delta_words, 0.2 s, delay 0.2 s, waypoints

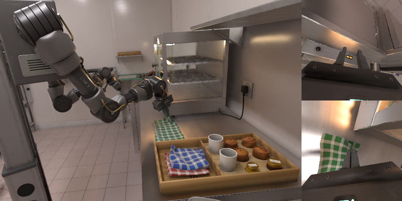R 68 405 992, 23 93 28, 78 -35 52, 2. L -202 334 1235, 54 81 24, -41 0 91, 33. Base. Camera 456, -2 30 95, 100 7 0

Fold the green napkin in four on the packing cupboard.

R right 10 down 5 away 5 tipaway 2 tipright 2 open 1 L right 0 B500500501
